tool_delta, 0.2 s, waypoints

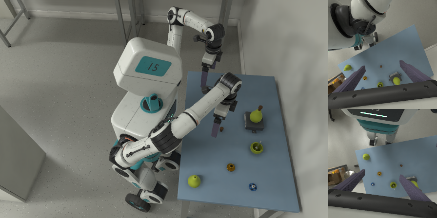R 217 927 585, 0 100 0, 43 0 90, 128. L 194 911 846, 0 100 0, 43 0 90, 128. Base. Camera 1294, -2 81 58, 100 3 0

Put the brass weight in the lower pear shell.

R500500500 L500500500500500500500 B500500500
